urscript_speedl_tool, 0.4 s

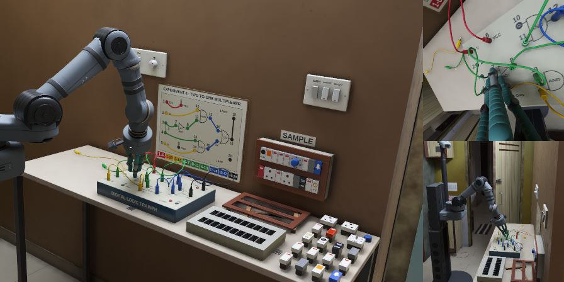R -238 598 1588, -10 87 48, 94 24 -23, 21. Base. Camera 682, 2 28 96, 100 -7 0

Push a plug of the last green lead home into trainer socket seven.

speedl(in_tool([0.023, -0.010, -0.010, -0.27, -0.48, 0.04]), a=5)
rq_move(213)
set_base([0.000, 0.000, 0.000])
